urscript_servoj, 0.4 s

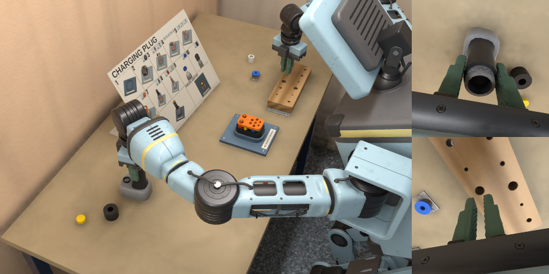R joints 127 58 -96 110 -85 91 -27, 479 -296 88, -1 -1 -100, -98 19 1, 11. L joints 119 40 -82 61 -94 97 36, 639 363 100, 1 -1 -100, -26 97 -1, 39. Torso joints 385. Base. Camera 42 989 1091, 36 -60 -71, -86 -52 0
servoj([2.2208, 1.0104, -1.6713, 1.9226, -1.4827, 1.5799, -0.4732]) # right
rq_move(229) # right
servoj([2.0701, 0.7019, -1.4249, 1.0676, -1.6386, 1.6909, 0.6244]) # left
rq_move(166) # left
set_torso([0.385])
set_base([0.000, 0.000, 0.0000])

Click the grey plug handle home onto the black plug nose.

servoj([2.2207, 1.0116, -1.6714, 1.9235, -1.4828, 1.5796, -0.4735]) # right
servoj([2.0931, 0.7006, -1.4181, 1.0972, -1.6291, 1.7211, 0.5811]) # left
rq_move(255) # left
